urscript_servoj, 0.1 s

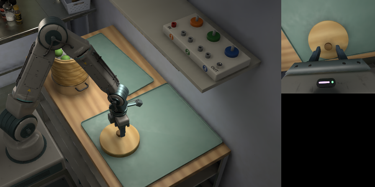R joints -17 29 -40 127 35 34 -41, 439 -109 89, 1 1 -100, -13 -99 -1, 52. Torso joints 536. Base. Camera -54 -1014 1442, 37 56 -74, 85 -53 2
servoj([-0.3024, 0.5134, -0.6945, 2.2151, 0.6092, 0.5985, -0.7121])
rq_move(134)
set_torso([0.536])
set_base([0.000, 0.000, 0.0000])

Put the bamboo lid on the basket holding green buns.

servoj([-0.3052, 0.5136, -0.6974, 2.2114, 0.6045, 0.6051, -0.7072])
